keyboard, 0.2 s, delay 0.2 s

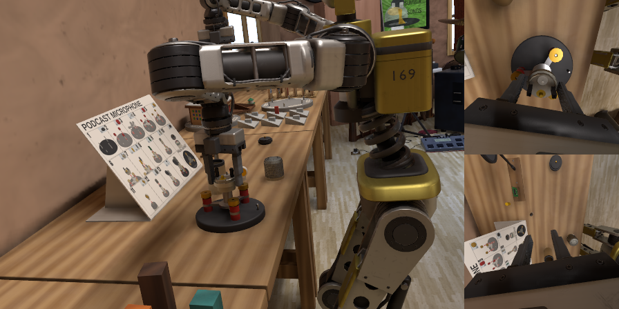R -51 110 1405, 0 100 6, 100 0 -9, 37. L -62 339 960, 0 100 1, 88 0 -48, 64. Base. Camera 1256, -4 28 96, 99 13 0

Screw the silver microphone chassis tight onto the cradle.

L> e1 x20
